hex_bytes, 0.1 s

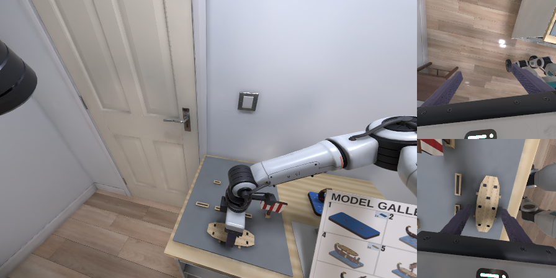R 79 535 223, -1 100 0, -24 0 -97, 78. L -527 223 114, 0 100 0, 99 0 11, 128. Base. Camera 592, 0 57 82, 100 0 0

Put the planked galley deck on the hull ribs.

80180C86180881B81D63F800800800800800800000800800800
